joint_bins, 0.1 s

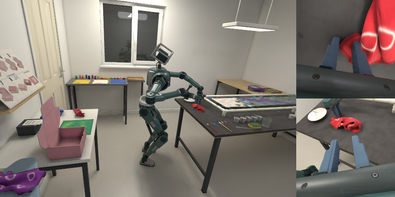R joints 126 111 -125 136 -60 40 -43, 362 -246 1018, 53 75 -40, 82 -58 1, 24. L joints 87 24 -110 70 102 -61 -32, 557 115 794, 3 -17 -98, -96 -27 2, 23. Torso joints 353. Base. Camera 26 -1691 1497, -5 93 -35, 99 8 6

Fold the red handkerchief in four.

128 128 128 128 128 128 128 56 128 128 128 128 129 128 127 35 128 128 128 128
